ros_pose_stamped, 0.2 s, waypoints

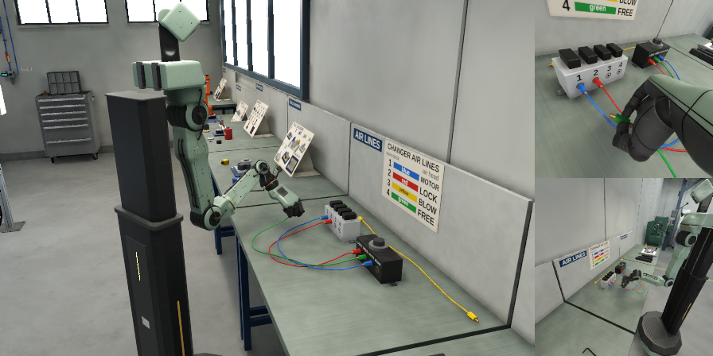R 544 -94 76, 35 1 -94, -6 -100 -4, 1, tips 24 41 128, 24 68 131, 8 54 75, -14 52 67. Base. Camera -817 -1240 848, 68 66 -32, 69 -73 -3
pose: {position: {x: 0.5439, y: -0.0943, z: 0.0755}, orientation: {x: -0.984, y: 0.031, z: -0.177, w: 0.013}}
gripper: {position: 0.0013}
thumb: {thumb_x: 0.0240, thumb_y: 0.0406, thumb_z: 0.1280}
index: {index_x: 0.0244, index_y: 0.0678, index_z: 0.1315}
middle: {middle_x: 0.0083, middle_y: 0.0541, middle_z: 0.0752}
ring: {ring_x: -0.0136, ring_y: 0.0520, ring_z: 0.0674}
base: {forward: 0.0000, left: 0.0000, turn_left: 0.000}

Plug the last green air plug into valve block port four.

pose: {position: {x: 0.5487, y: -0.1492, z: 0.0766}, orientation: {x: -0.980, y: 0.108, z: -0.168, w: 0.000}}
gripper: {position: 0.0000}
thumb: {thumb_x: 0.0260, thumb_y: 0.0602, thumb_z: 0.1177}
index: {index_x: 0.0287, index_y: 0.0480, index_z: 0.1188}
middle: {middle_x: 0.0083, middle_y: 0.0534, middle_z: 0.0755}
ring: {ring_x: -0.0135, ring_y: 0.0520, ring_z: 0.0675}
base: {forward: 0.0003, left: 0.0000, turn_left: 0.000}
